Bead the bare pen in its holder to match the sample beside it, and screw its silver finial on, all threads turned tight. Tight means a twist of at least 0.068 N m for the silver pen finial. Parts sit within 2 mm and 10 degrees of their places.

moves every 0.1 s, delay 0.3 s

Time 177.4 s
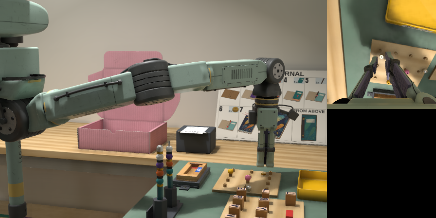C509 R570582554500600500485500401020e492525508

hold
R500501500500501500500
R499504500500502500500
R499506500
R500506500
R500505500
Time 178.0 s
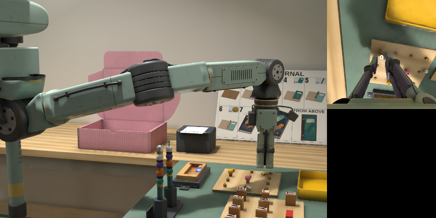C509 R570583554500600500484500401020e492525507

R500505500
R500505500
R500506500
R500505500
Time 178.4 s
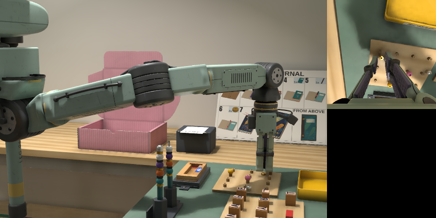C509 R570585554500600500483500401020e492527507

R500504500
R500503500
R500503500
R500503500
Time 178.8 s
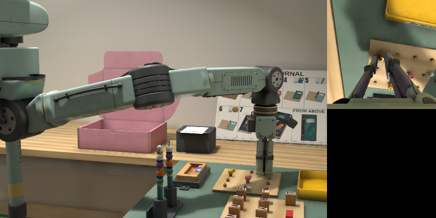C509 R570588554500600500483500401020e493528506

hold
R500500500
hold
hold
hold
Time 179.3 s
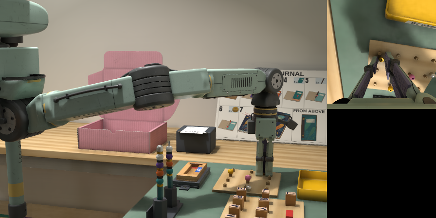C509 R570589554500600500483500401020e493528506

hold
hold
R500500500500500500488
hold
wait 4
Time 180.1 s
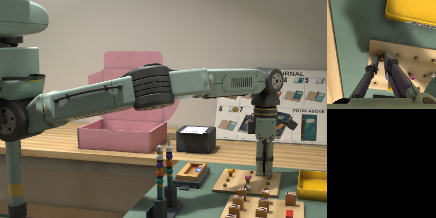C509 R570589554500600500483500401012e493528506

R500496500500500500496
R500487500
R499479499
R495476495500498500500
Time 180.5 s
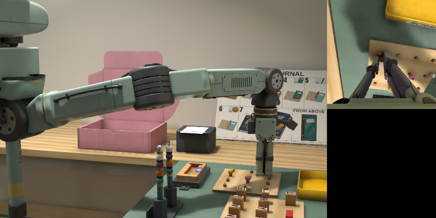C509 R570589554500600500483500401011e493528506

R488476489500496500500
R481478483500493501500
R474479477500490501500
R469478472500488501500
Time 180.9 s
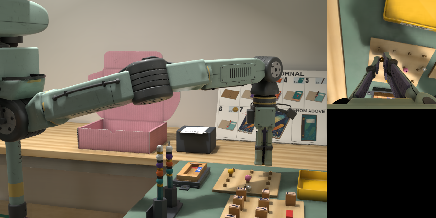C509 R568580552501600500485500401011e492524506

R465475469500487501500
R464474469500487501500
R464475469500487501500
R465475469500487501500
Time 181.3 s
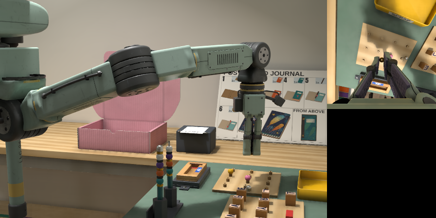C509 R558572544501600500498500400011e483518493

R464474468500486501500
R464474469500486501500
R464475468500487501500
R464475468500487502500
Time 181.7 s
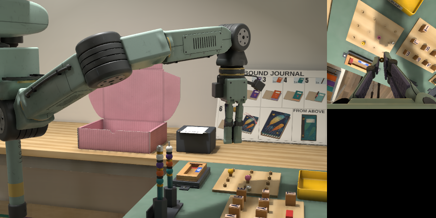C509 R541559529501600500520500402011e469511478

R465477469500486502500
R467481471500487501500
R468488471500488501500
R465493469500488501500
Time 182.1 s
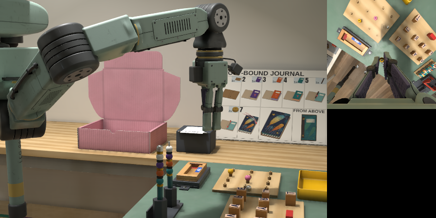C509 R527550518501600500536500407011e454508468

R466497471500489501500
R471500475500491501500
R480503482500494501500
R488507489
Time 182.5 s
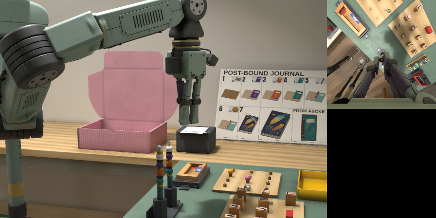C509 R512544505501600500553500415011e439509459

R494508494
hold
R500501500500499500500
R500500500
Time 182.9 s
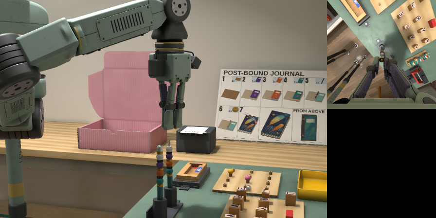C509 R502545497500600500561500421011e428513454

R500500500
hold
hold
R500501500
R500503500
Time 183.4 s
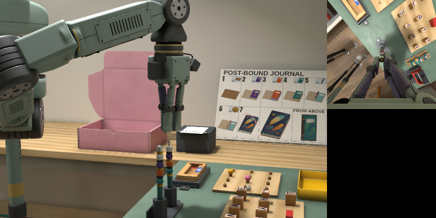C509 R502546497500600500561500421011e428514454

R500505499
R500505499
R500505500
R500506500
R500506500
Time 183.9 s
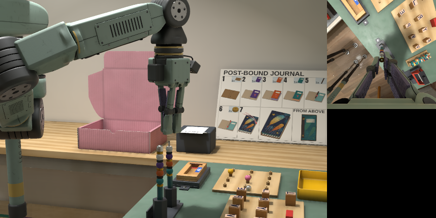C509 R502547496500600500561500421011e428514453

R500506500
R500505500
R500505500
R500505500
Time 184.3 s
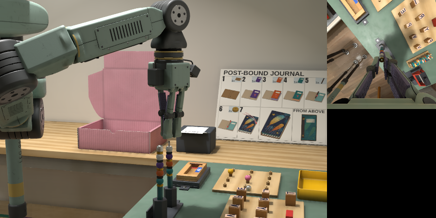C509 R502550496500600500561500421011e427516453

R500505500
R500504500
hold
hold
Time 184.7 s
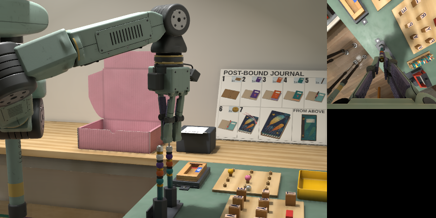C509 R502552496500600500561500421011e427517452

hold
R500503500
R500505501500500500510
R500504500
hold
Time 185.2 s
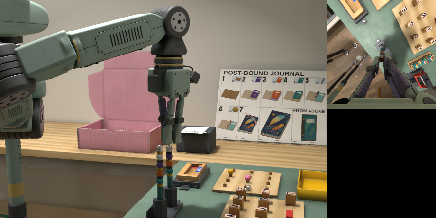C509 R502553496500600500561500421011e427517452

hold
hold
hold
R500491500
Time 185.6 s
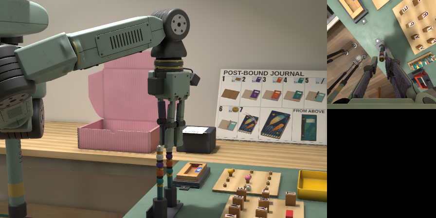C509 R502554496500600500561500421021e427518452

R501482501
R505480504
R510485506499498500500
R515495508499493500500
R519505511500489500500
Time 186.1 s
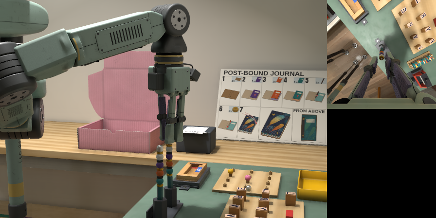C509 R502552496500600500561500421021e428516453

R526514514500486500500
R532519518500484500500
R537521521500483500500
R538521521500482500500
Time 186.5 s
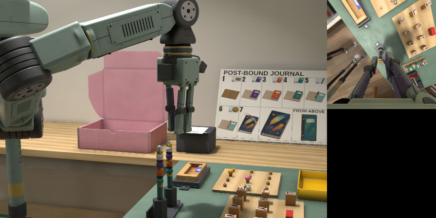C509 R508548500500600500568500427021e435514455

R538522522500482499500
R538522522500482499500
R538521522500482499500
R537522521500482499500
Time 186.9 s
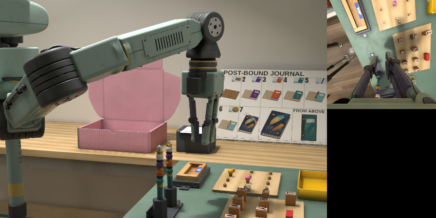C509 R524556508499600500584501446021e451519460

R532519518500483499500
R527517514500484499500
R521515510500487499500
R515516505500489499500
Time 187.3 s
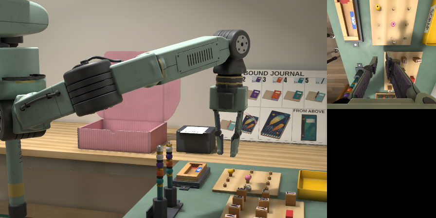C509 R538565516499600500595501468021e466525469

R512521501500490499500
R510526497500490499500
R506522495500492499500
R502514495500494499500
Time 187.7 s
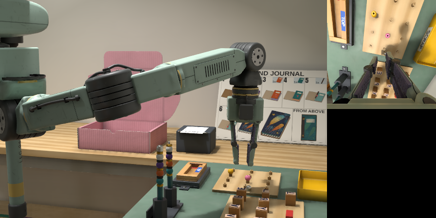C509 R549573521499600500600501491021e474529475

R500506497
R500502499
hold
hold
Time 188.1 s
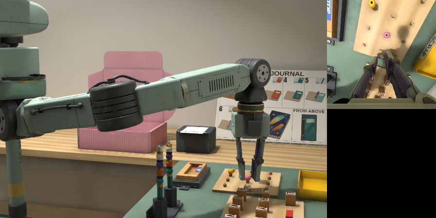C509 R552581520500600500600500502021e475534475

hold
R500501500
R501503501
R501505501
R500506500
R499506500
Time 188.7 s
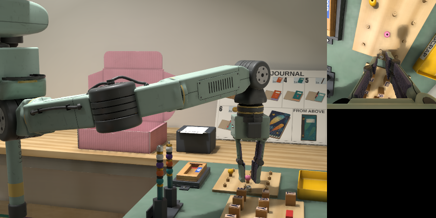C509 R552583520500600500600500504021e475534474

R500505500
R500505500
R500505500
R500505500
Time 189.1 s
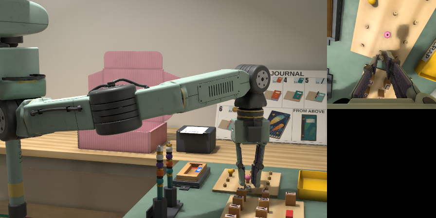C509 R552585520500600500600500504021e475535474

R500505500
R500504500
hold
R500501500
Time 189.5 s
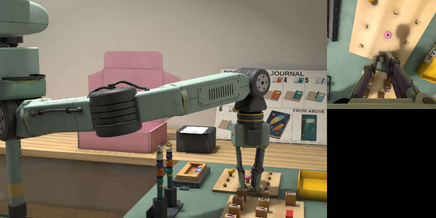C509 R552587520500600500600500504021e475536474

hold
hold
R500500500500500500479
hold
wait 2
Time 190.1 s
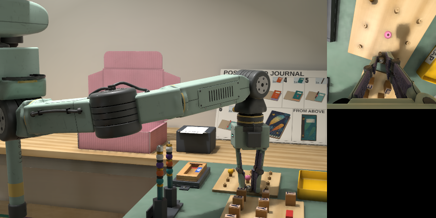C509 R552588520500600500600500504021e475537474

hold
hold
hold
hold
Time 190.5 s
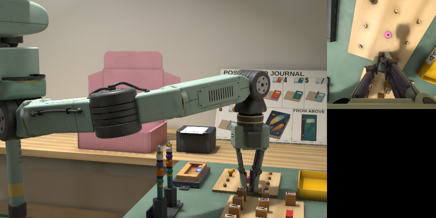C509 R552588520500600500600500504012e475537474

R500495500
R500486500
R499479499
R497476498500499501500
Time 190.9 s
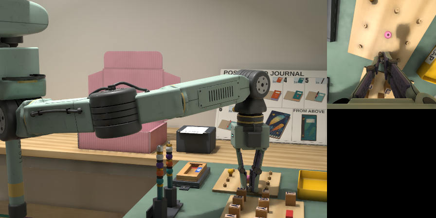C509 R552588520500600500600500504011e475537474

R493478497500495501500
R490482496500489500500
R487483494500485500500
R484482491500483500500e486486490
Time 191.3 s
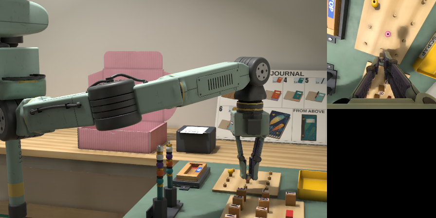C509 R552579519500600500600500505011e475533474

R482481491500482501500e483482490
R481479491500482501500e484486490
R482480491501482501500e486492490
R482480491501482501500
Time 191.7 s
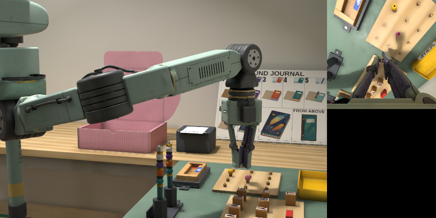C509 R545571516501600499596500528011e470528471

R482480491500482500500
R482480491499482500500
R482480491500482501500e486491493
R482479491500482501500e482484494
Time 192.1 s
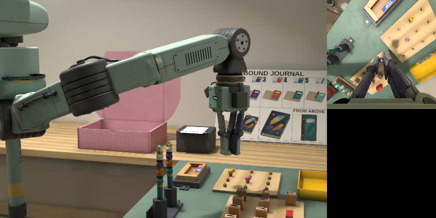C509 R537563513500600500585500553011e463524467

R481480491500482501500e482483495
R482480492500482500500
R484483492500482500500
R484486492500482501500
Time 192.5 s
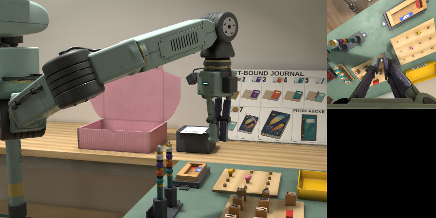C509 R529554509500600500568500574011e456519463

R485489492500484501500
R484490492500486500500e486496494
R481491491500486500500e478489494
R476493488500484501500e475491492
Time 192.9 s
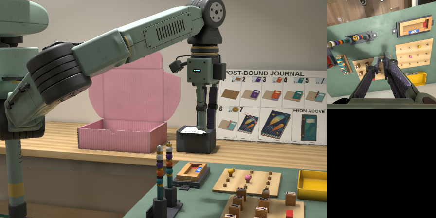C509 R522547506500600500546500589011e450517461

R474495487500483501500
R474498487500483500500e477504489
R477500488500483500500e475500491
R481501490500484501500e478498494
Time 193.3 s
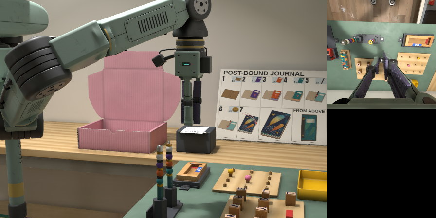C509 R513543501500600500524500597011e442514458

R487503493500488501500
R494508496
R499508498
hold
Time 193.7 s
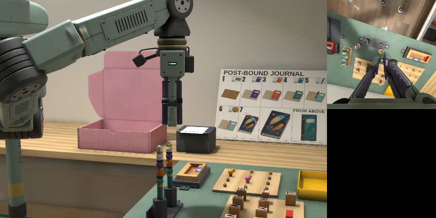C509 R504543497500600500502500600011e431515454

R500501500
hold
hold
hold
R500501500
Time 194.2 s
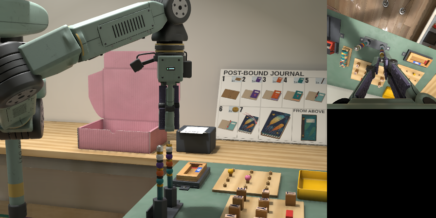C509 R502546496500600500497500600011e430517453

R500503501
R500505501
R500505501
R499505500
R499505500
R500506500
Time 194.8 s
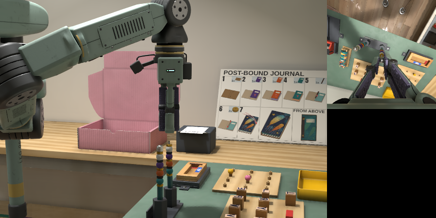C509 R503547496500600500498500600011e430517453

R500506500
R500505500
R500505499
R500505499
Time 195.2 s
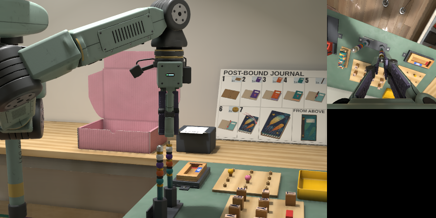C509 R502549496500600500498500600011e430518452

R500505500
R500504500
R500502500
R500500500
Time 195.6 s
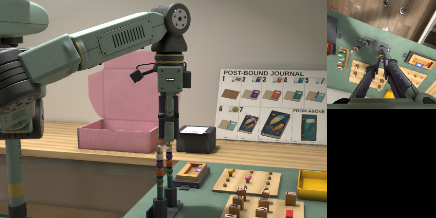C509 R502552496500600500498500600011e429520452

hold
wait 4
R500500500500522500500
R500500500500545500500
R500500500500555500500
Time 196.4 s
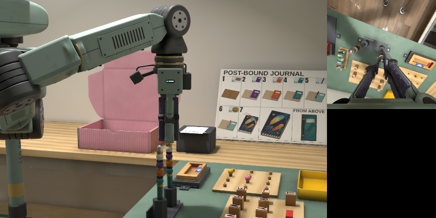C509 R502552496500600500498500600011e429520452

R500500500500556500500e486473509
R500500500500556500500e492485505
R499500500500556500500e496494502
R500500500500554500500e499498501
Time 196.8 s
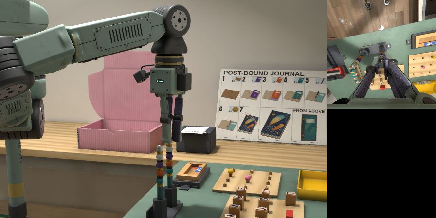C509 R502552496500600500557500582011e426514453

R500500500500555500500e499500500
R500500500500555500500e500500500
R500500500499555500500e500501499
R500500500499556500500e501502499
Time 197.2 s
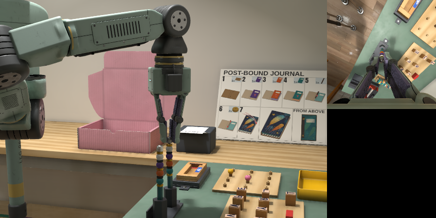C509 R502552496500600500599500513011e424509455

R500500500499555500500e499498501
R500500500500556500500e499499500
R500500500500555499500e498497501
R500500500499555500500e499498501
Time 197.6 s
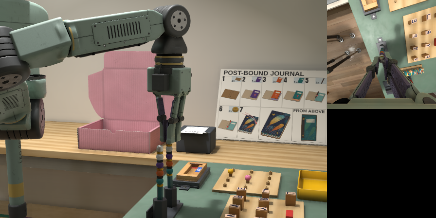C509 R502552497500600500577500436011e424510455

R500500500499555500500e502503499
R501500500499556500500e501500500
R500500499500556500500e500498501
R500500499500555500500e500500500
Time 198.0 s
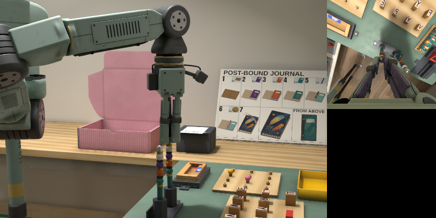C509 R502552497500600500506500400011e424509455

R500500499499555500500e501500500
R500500500499556501500e502500500
R500500500500556500500e501501500
R500500500500556500500e499497501
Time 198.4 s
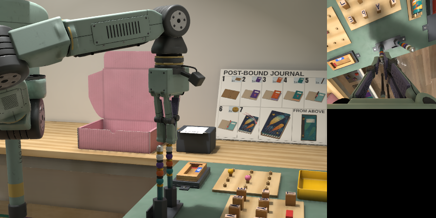C509 R503552496500600500439501421011e424509455

R500500500500556500500e500499501
R500500499500556500500e497493503
R500500499500552500500
R500500500500532500500
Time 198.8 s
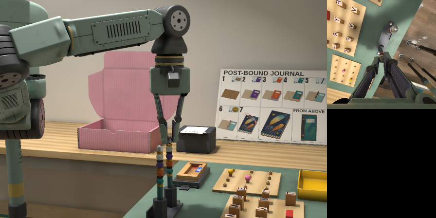C509 R503552496500600500400500492011e424509455

R500500500500513500500
R500500500
hold
R500500500500500500510
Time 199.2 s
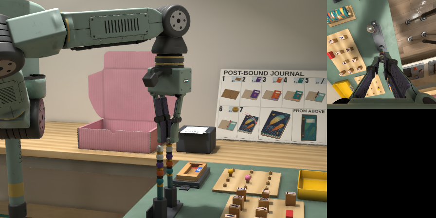C509 R503552496500600500419500559011e422504457

R500500500500500500509
hold
hold
R500500500500496500500
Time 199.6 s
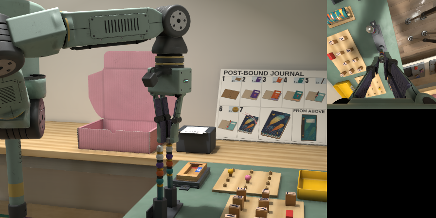C509 R503552496500600500420500559014e422504457

R500500500500478500500
R500500501500458500500e510522490
R500500501500448500500
R500501500500447500500
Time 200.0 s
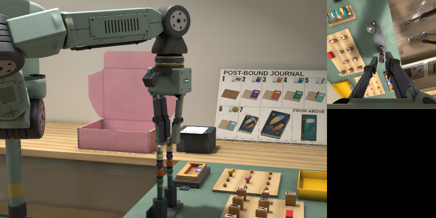C509 R503552496500600500416500554020e422504457

R500500500500447500500
R500500501500446500500e507512497
R500500501500446500500
R500500500500447500500e502502500
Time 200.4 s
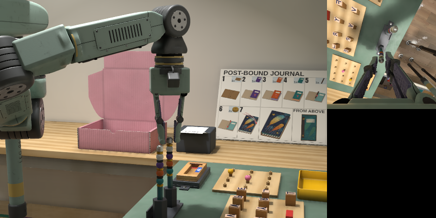C509 R502552496500600500402500482020e426514453

R500501500500447500500e500498501
R500500500499447500500e499496501
R500500501500446500500e499497501
R500500500500446500500e500500500
